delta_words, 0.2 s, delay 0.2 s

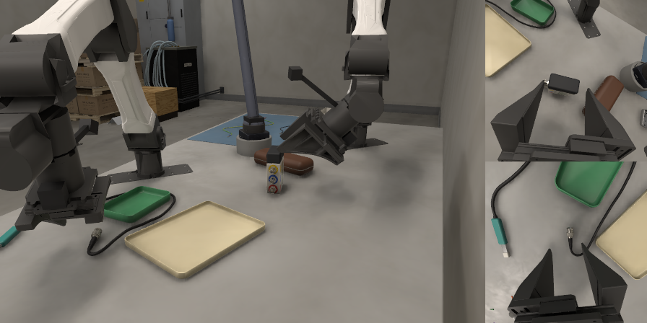R -256 266 524, -3 98 20, 98 -1 18, 54. L 82 211 744, -69 70 17, 18 -6 98, 75. Camera 319, -1 32 95, 100 2 0

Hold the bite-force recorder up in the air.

R right 3 down 3 away 6 tipaway 2 cw 4 tipleft 1 close 24 L left 3 down 2 tipnear 1 cw 1
